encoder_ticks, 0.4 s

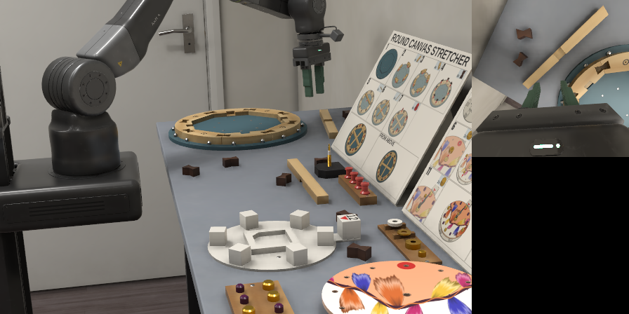R joints -36 58 50 -4 71 -95, 650 327 84, 4 -5 -100, -74 -68 1, 41. Torso joints 487. Base. Camera 161 -1666 488, 13 95 -27, 99 -15 -5
1640,2711,2621,2000,2857,962,41,487,0,0,2048

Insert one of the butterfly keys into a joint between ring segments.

1704,2813,2421,1968,2942,925,41,487,0,0,2048
